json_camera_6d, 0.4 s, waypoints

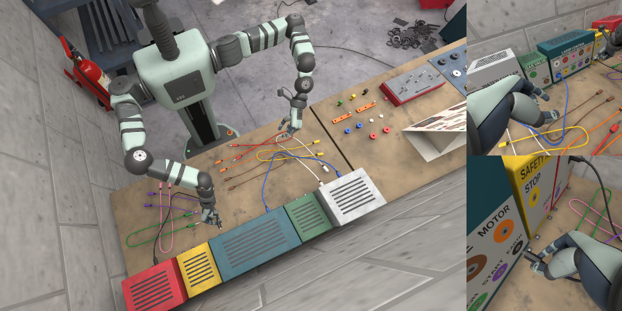R -69 292 962, 63 57 53, -77 56 31, 4, tips 15 27 104, 13 50 105, 5 38 53, -8 36 47. L 205 -99 919, -48 48 73, -33 -87 36, 12, tips 13 -22 104, 13 -57 105, 6 -36 62, -8 -34 55. Base. Camera 1092, -8 -35 -93
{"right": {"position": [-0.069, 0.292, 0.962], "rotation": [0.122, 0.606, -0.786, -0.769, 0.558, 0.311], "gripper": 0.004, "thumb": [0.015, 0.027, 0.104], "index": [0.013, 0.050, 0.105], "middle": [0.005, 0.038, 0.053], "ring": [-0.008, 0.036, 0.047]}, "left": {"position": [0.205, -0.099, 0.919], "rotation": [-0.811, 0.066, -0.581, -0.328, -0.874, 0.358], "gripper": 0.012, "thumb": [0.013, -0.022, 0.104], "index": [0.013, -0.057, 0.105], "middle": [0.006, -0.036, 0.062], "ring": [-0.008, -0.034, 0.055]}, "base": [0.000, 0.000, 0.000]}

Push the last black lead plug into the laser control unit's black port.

{"right": {"position": [-0.069, 0.318, 0.989], "rotation": [0.049, 0.635, -0.771, -0.775, 0.511, 0.371], "gripper": 0.000, "thumb": [0.016, 0.039, 0.100], "index": [0.015, 0.038, 0.101], "middle": [0.005, 0.038, 0.053], "ring": [-0.008, 0.036, 0.047]}, "left": {"position": [0.206, -0.100, 0.919], "rotation": [-0.811, 0.066, -0.581, -0.328, -0.874, 0.358], "gripper": 0.012, "thumb": [0.013, -0.021, 0.104], "index": [0.013, -0.057, 0.105], "middle": [0.006, -0.036, 0.062], "ring": [-0.008, -0.034, 0.055]}, "base": [0.000, 0.000, 0.000]}
